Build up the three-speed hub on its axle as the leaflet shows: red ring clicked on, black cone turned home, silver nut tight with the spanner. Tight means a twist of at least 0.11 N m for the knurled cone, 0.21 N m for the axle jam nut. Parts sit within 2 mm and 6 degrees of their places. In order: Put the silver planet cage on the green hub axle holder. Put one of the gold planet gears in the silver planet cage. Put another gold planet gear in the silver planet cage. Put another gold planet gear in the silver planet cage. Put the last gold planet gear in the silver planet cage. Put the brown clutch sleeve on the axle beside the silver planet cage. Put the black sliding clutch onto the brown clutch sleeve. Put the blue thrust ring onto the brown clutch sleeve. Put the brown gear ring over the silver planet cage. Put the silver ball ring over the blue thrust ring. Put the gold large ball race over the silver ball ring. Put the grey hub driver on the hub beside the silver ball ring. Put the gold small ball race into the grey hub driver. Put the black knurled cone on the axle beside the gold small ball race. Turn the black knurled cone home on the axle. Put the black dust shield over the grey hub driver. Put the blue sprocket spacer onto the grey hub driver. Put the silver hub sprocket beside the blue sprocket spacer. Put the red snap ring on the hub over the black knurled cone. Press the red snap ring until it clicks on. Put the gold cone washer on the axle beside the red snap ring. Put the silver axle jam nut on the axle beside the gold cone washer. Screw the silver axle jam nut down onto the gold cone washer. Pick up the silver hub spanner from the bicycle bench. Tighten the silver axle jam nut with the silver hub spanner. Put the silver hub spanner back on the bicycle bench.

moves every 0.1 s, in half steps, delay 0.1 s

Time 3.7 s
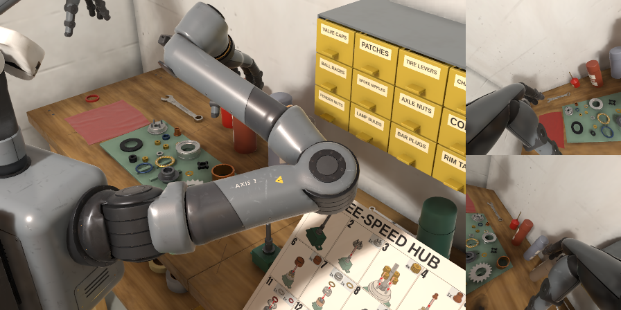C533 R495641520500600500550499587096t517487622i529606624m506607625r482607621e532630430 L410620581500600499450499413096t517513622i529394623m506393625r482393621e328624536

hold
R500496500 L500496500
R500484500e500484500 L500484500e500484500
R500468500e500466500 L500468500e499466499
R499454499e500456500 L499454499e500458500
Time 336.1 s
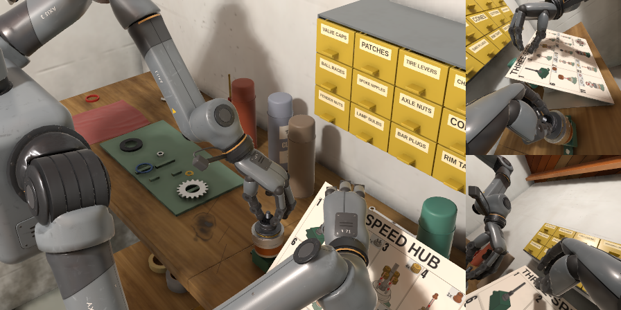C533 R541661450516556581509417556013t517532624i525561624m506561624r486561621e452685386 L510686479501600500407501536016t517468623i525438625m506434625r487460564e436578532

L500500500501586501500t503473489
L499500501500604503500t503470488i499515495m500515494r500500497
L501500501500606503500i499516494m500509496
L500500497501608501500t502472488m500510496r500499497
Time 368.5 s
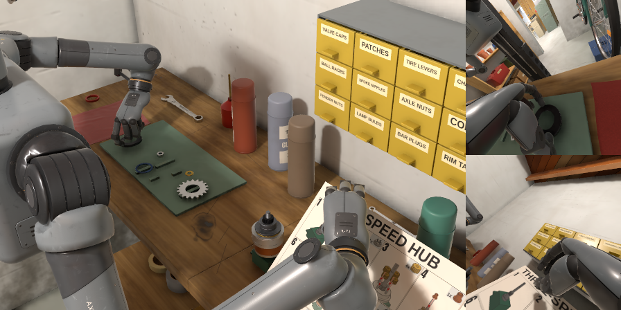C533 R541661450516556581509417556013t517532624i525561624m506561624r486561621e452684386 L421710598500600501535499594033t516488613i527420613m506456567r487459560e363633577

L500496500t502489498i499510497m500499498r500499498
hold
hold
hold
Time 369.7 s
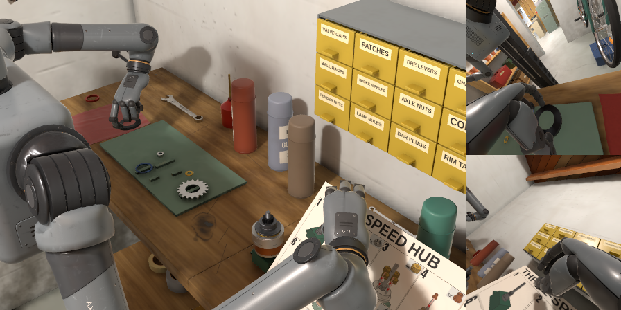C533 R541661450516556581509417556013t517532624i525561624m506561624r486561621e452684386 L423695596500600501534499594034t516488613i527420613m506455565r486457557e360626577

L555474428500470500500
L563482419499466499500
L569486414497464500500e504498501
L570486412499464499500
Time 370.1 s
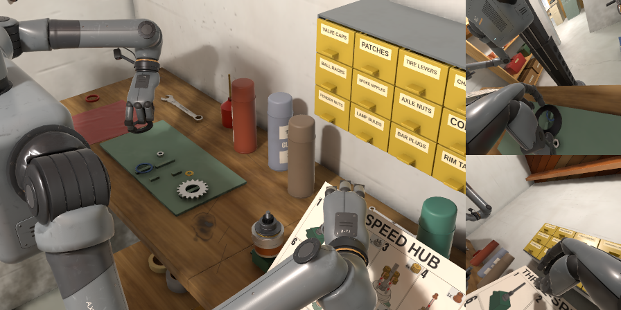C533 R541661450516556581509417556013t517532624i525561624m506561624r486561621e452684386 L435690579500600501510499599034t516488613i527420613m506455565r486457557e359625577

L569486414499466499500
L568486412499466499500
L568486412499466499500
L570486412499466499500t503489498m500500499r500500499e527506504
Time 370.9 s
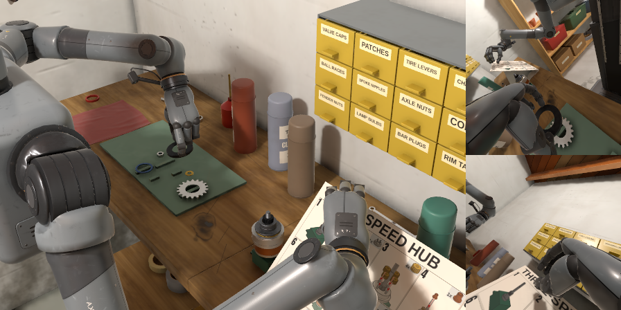C533 R541661450516556581509417556013t517532624i525561624m506561624r486561621e452684386 L464684541498600501459498591034t517488613i527420613m506455564r486457556e370628579

L569484414500466497500
L570486412500466497500
L570486412500466497500
L569484411500466497500
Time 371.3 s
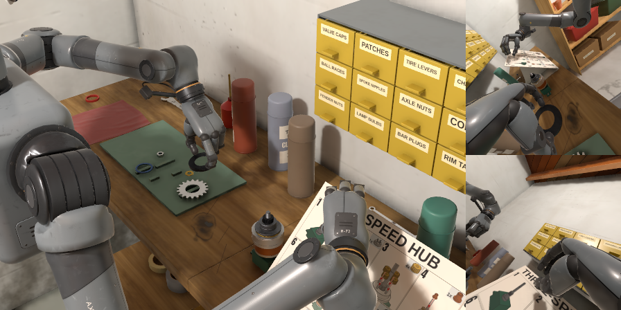C533 R541661450516556581509417556013t517532624i525561624m506561624r486561621e452684386 L479681521498600501437498578034t517488613i527420613m506455564r486457556e383632578

L569484411500464497500e585516477
L570486412500464497500
L569488414500466497500
L568490415500468497500
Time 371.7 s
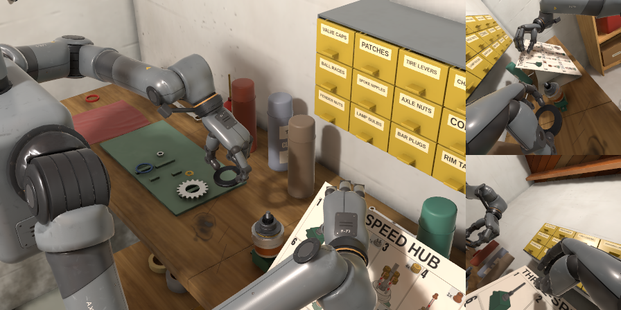C533 R541661450516556581509417556013t517532624i525561624m506561624r486561621e452684386 L493677502498600500419498559034t517488613i527420613m506455564r486457556e401636572

L565494418500468497500
L559498423500470497500
L548502438501474499500
L538510453501480499500
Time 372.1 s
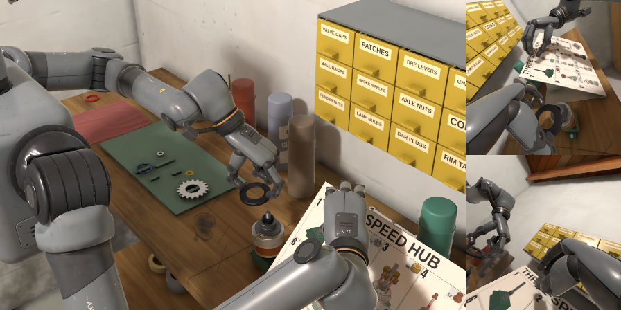C533 R541662450516556581509417556013t517532624i525561624m506561624r486561621e452684386 L506676484498600500408498539034t517488613i527420613m506455564r486457556e420640560

L524526473500488497500
L510540490
L501542499
L500532500e496510499
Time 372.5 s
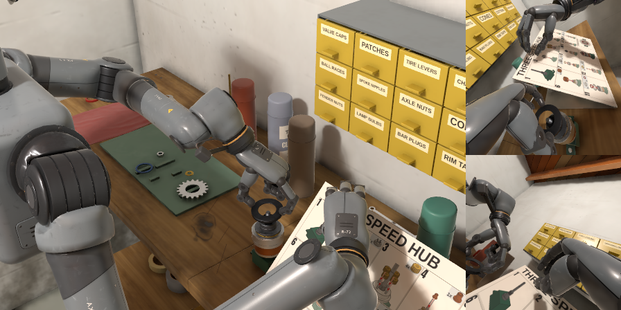C533 R541662450516556581509417556013t517532624i525561624m506561624r486561621e452684386 L511683479499600500405499531034t517488613i527420613m506455564r486457556e426643553

L499520501
L500506500
hold
hold
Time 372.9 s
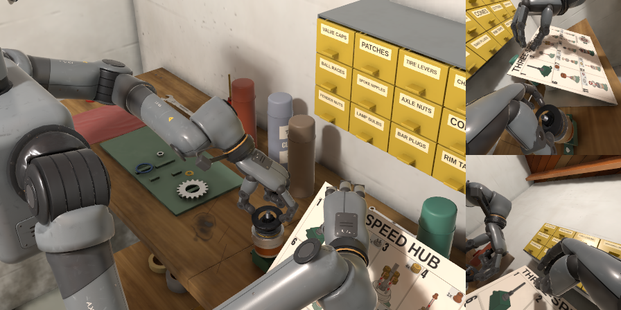C533 R541662450516556581509417556013t517532624i525561624m506561624r486561621e452684386 L510686479499600500405499532034t517488613i527420613m506455564r486457556e425645553

hold
L500500500493500504500
L501502501484500507500
L501506501487500507500
L500506503494500503500
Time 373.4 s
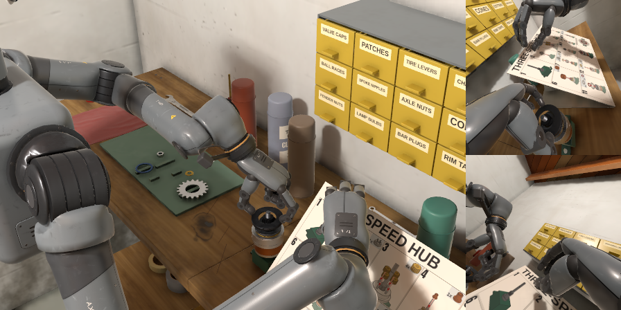C533 R541661450516556581509417555013t517532624i525561624m506561624r486561621e452684386 L511687479496600494405498532034t517488613i527420613m506455564r486457556e424645553

L500504500497500500500
hold
hold
hold
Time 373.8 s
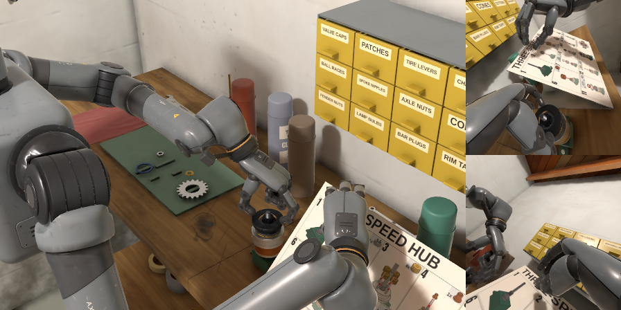C533 R541661450516556581509417556013t517532624i525561624m506561624r486561621e452684386 L511687479495599491405498532034t517488613i527420613m506455564r486457556e424646553

hold
L499502501
L499504501
L500504500
L501502501
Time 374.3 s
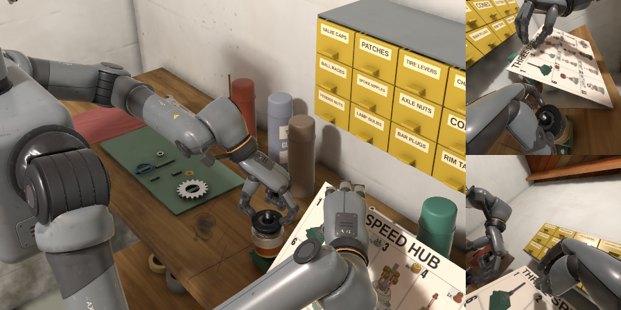C533 R541661450516556581509417556013t517532624i525561624m506561624r486561621e452684386 L511688479495599491405498532034t517488613i527420613m506455564r486457556e423646553

L499502501
hold
L499500499
hold
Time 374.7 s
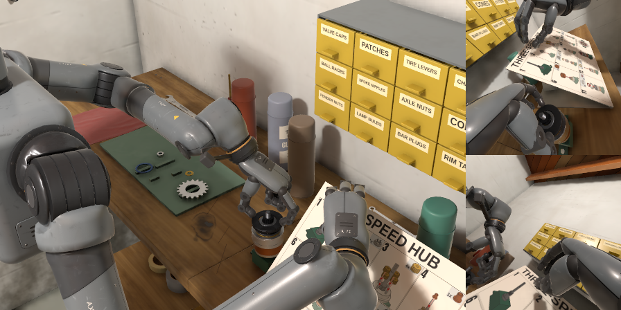C533 R541662450516556581509417556013t517532624i525561624m506561624r486561621e452684386 L511689479495599491405498532034t517488613i527420613m506455564r486457556e423647553

L500500497
hold
hold
L501500499
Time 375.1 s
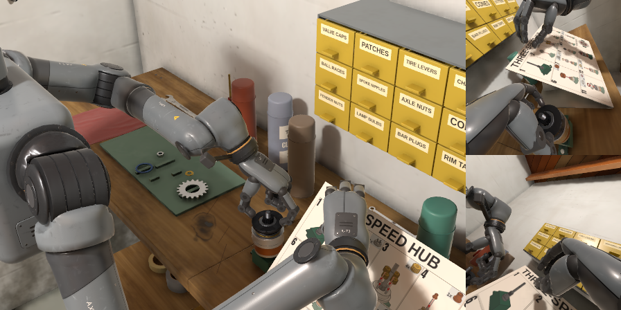C533 R541661450516556581509417556013t517532624i525561624m506561624r486561621e452684386 L511689479495599491405498532034t517488613i527420613m506455564r486457556e423647553

hold
L500500500
L499502501
L499504499
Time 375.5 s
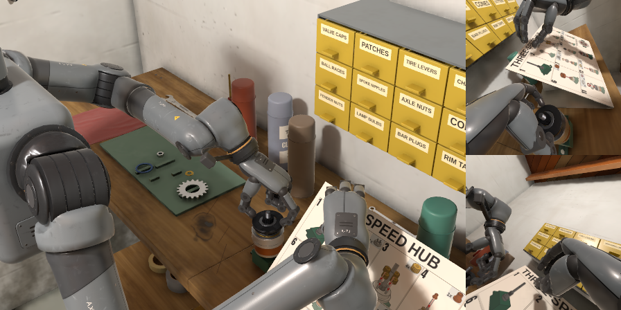C533 R541661450516556581509417556013t517532624i525561624m506561624r486561621e452684386 L511689479495599491405498532034t517488613i527420613m506455564r486457556e423647553

hold
hold
hold
hold
L499504499
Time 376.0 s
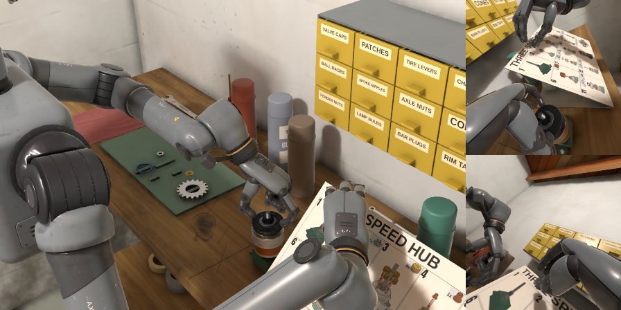C533 R541662450516556581509417556013t517532624i525561624m506561624r486561621e452684386 L511689479495599491405498532034t517488613i527420613m506455564r486457556e423647553

L500510500
L500510500
L499508499
hold
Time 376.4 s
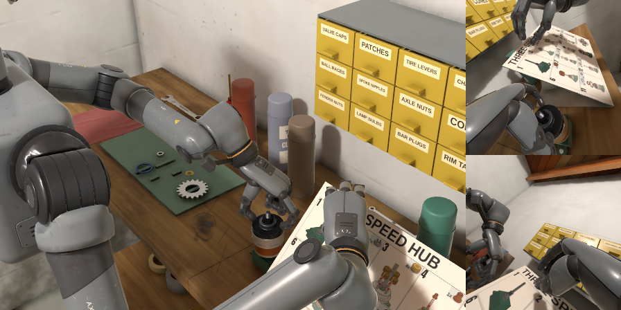C533 R541662450516556581509417556013t517532624i525561624m506561624r486561621e452684386 L511691479495599491405498532034t517488613i527420613m506455564r486457556e423648553

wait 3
Lt501492499i499508498
Lt501497500i500503500
Lt500501501i500499501
L500500500t500502502i500498502
Lt500502503i500497504
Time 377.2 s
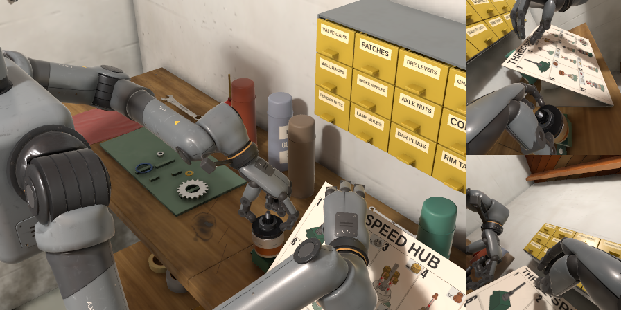C533 R541662450516556581509417556013t517532624i525561624m506561624r486561621e452684386 L511692479495599491405498532034t517488613i527420613m506455564r486457556e423648553

Lt500504505i500495506m500501504r500501503
Lm500501507r500501505
Lt500503502m500502507r500500506
L499496501m500500506r500501505
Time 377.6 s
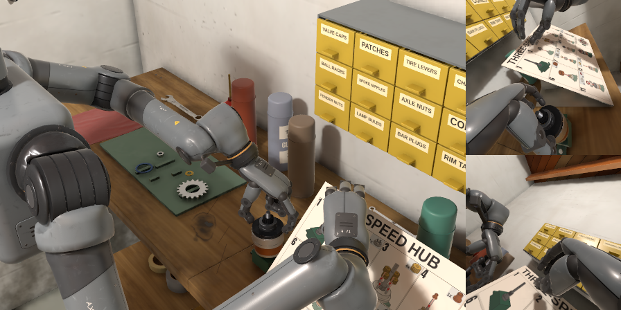C533 R541661450516556581509417556013t517532624i525561624m506561624r486561621e452684386 L511692479495599491405498532040t517492618i527415619m506456567r487458559e423648553

L500474500m500500504r500501505
L500450500
L500434500m500500502r500501503
L499432499
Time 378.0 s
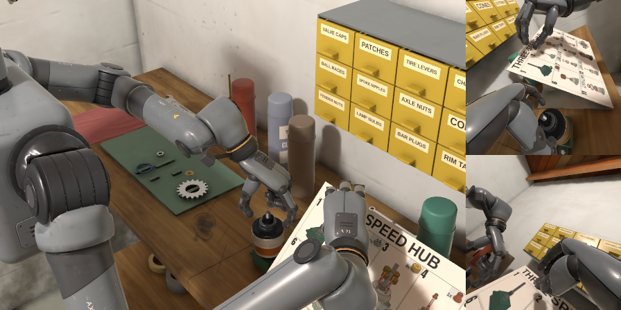C533 R541662450516556581509417556013t517532624i525561624m506561624r486561621e452684386 L511686479495599491405498532041t516493618i527415620m506456573r487459565e424646553

L499446499
L500464500
L501482501e506484503
hold
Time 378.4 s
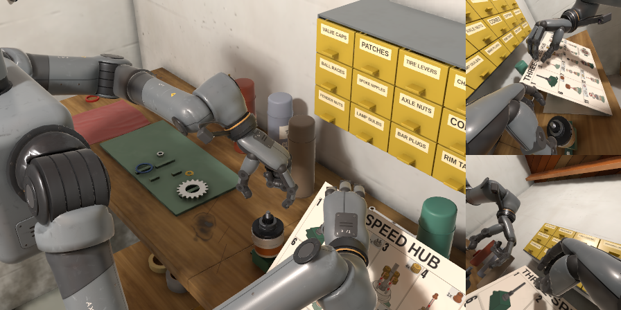C533 R541661450516556581509417555013t517532624i525561624m506561624r486561621e452684386 L511674479495599491405498532042t516494618i527415620m506457574r487460567e426641554

L499500501
hold
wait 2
Li500498500m500500501
Lt500504503i500494503m500499512
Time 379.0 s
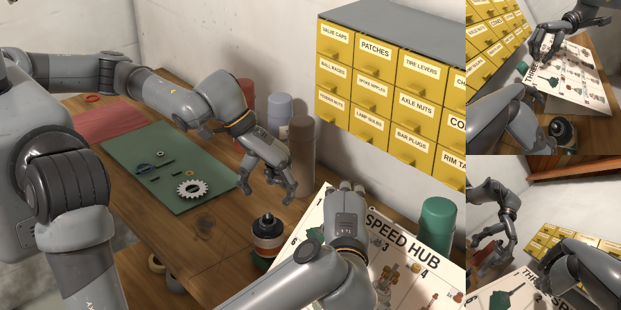C533 R541661450516556581509417555013t517532624i525561624m506561624r486561621e452684386 L511674479495599491405498532042t516494618i527415620m506457574r487460567e426640555

Lt500511505i501486505m500489532
Lt500516504i502483503m500461546
Lt501514501i501490501m500440537
Lm500454518
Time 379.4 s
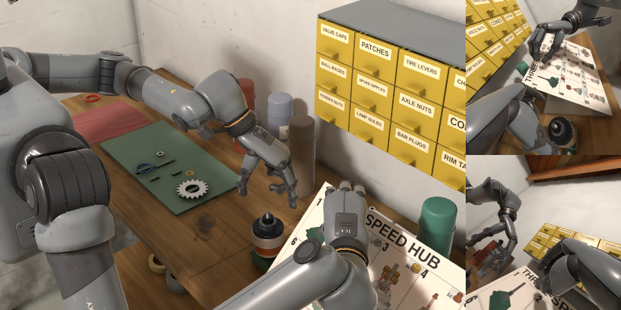C533 R541661450516556581509417556013t517532624i525561624m506561624r486561621e452684386 L511674479495599491405498532073t516507623i529398624m506436616r487460567e426640555

Lt501504499i500497500m500469503
hold
hold
hold
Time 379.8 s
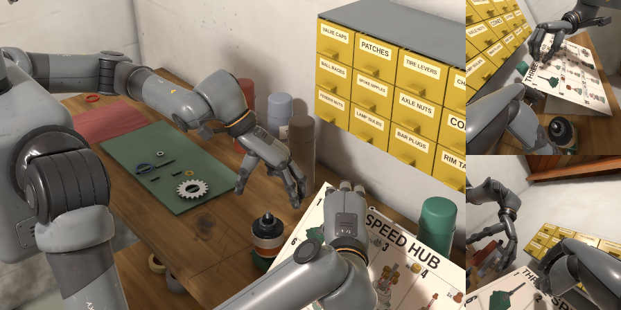C533 R541661450516556581509417556013t517532624i525561624m506561624r486561621e452684386 L511674479495599491405498532096t517512622i529394623m506394625r487460567e426640555

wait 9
L490498510500502500500t500489502i499509502m500504500
L477496523500506500500t500484502i499514502m500510500
L459496544501510499500t499483501i499515501m500512500
L442500564501512499500t499488500i499510500m500512500
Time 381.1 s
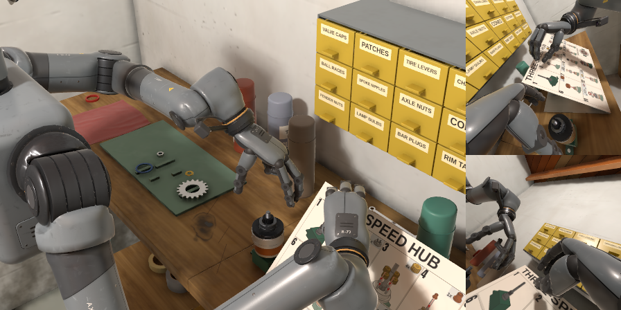C533 R541662450516556581509417555013t517532624i525561624m506561624r486561621e452684386 L509673481495600492406498534088t517504624i528402625m506397625r487460567e424640557

L431504575503514500500t500489500i499509499m500512500
L427510577503516500500i499510500m500512500
L428516578503516500500i500499500m500507500
L429520577503516500500t500493500i500499500m500499500r500500499
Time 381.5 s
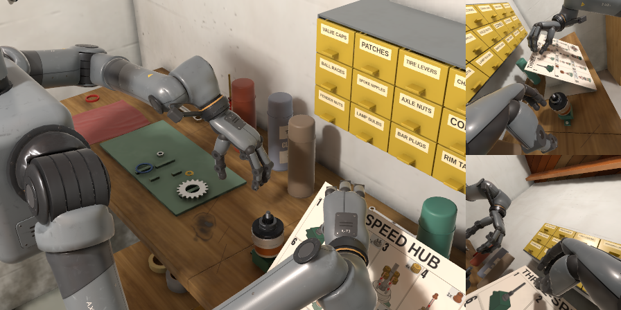C533 R541661450516556581509417556013t517532624i525561624m506561624r486561621e452684386 L495674497496600494410499543059t517489624i527416625m506413625r487460567e407640569

L431524575500516500500t500499500i500502500m500502500r500499500
L429526577500516500500i500503500m500505500
L428526578503516500500i500504500m500505500r500500501e402468519
L431526578503516500500t500499500i500500499m500500499e408458513
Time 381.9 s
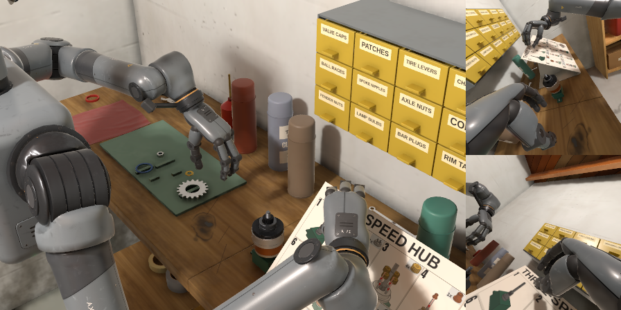C533 R541662450516556581509417555013t517532624i525561624m506561624r486561621e452684386 L480679514496600495416500554053t517486624i527417625m506417625r487459566e384638576

L431526578503516500500t500494499i500502499m500500499r500500499e411460504
L431526575503516500500t500501500i500501500m500501500r500500499
L429526577503514500500t500497499i500503500m500504500
L431526578503514500500t500503500i500501500m500501500r500500501
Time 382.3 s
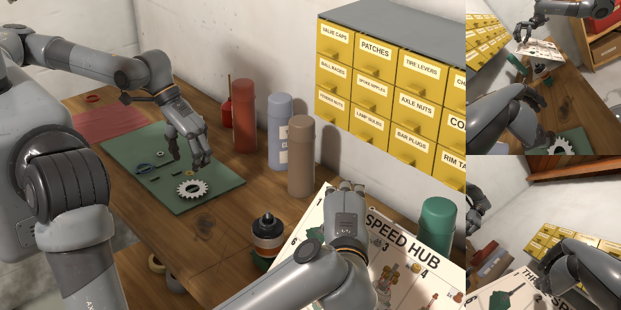C533 R541661450516556581509417555013t517532624i525561624m506561624r486561621e452684386 L465685531497600497423500564048t517483623i527419624m506418624r487460566e364629578

L431526578500516500500i500501500
L432526577500516500500m500499500
L431524575503516500500
L431524575503516500500
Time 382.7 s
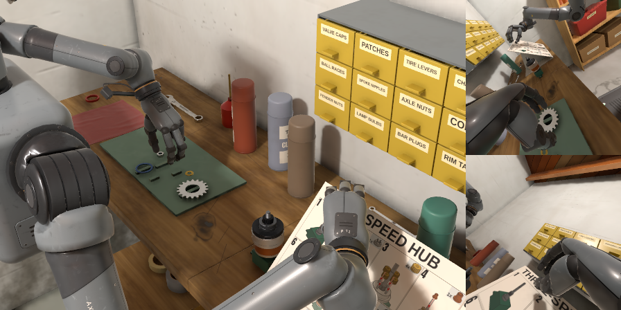C533 R541661450516556581509417555013t517532624i525561624m506561624r486561621e452684386 L450690548499600498430500572049t517486623i527420624m506420624r487460567e350620575

L439526567503514500500
L449526557503512500500
L465530541501510501500
L479534524
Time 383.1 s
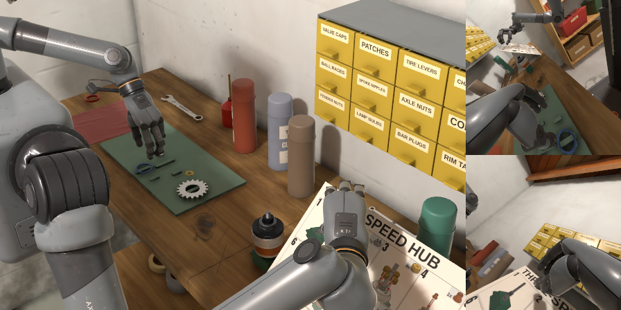C533 R541661450516556581509417555013t517532624i525561624m506561624r486561621e452684386 L437696563500600500438500579050t517486623i527420624m506420624r487460567e343615572

L489536511
L496532504
L499516501
L500504500
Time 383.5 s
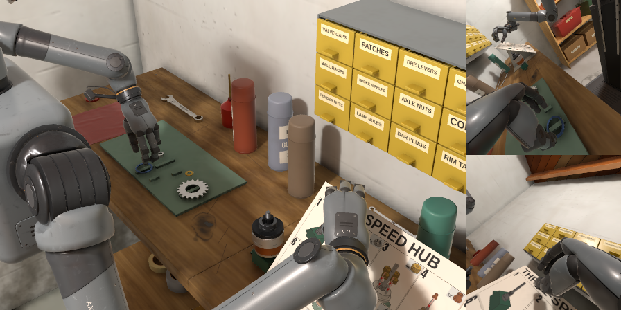C533 R541661450516556581509417556013t517532624i525561624m506561624r486561621e452684386 L434703567499600500440499580050t517486623i527420624m506420624r487460567e344618572

hold
hold
hold
L499516501
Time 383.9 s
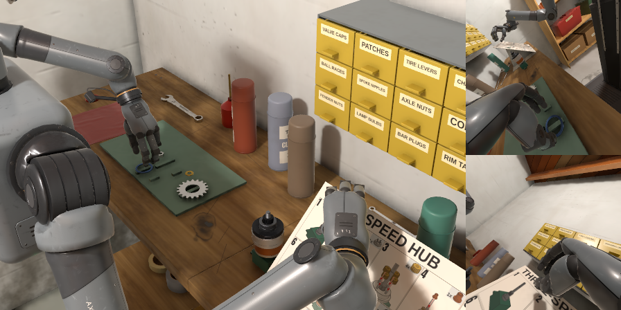C533 R541661450516556581509417556013t517532624i525561624m506561624r486561621e452684386 L434704567499600500440499580050t517486623i527420624m506420624r487460567e344619572

L499532501e507510504
L500538500e510516504
L501530501
L499524499
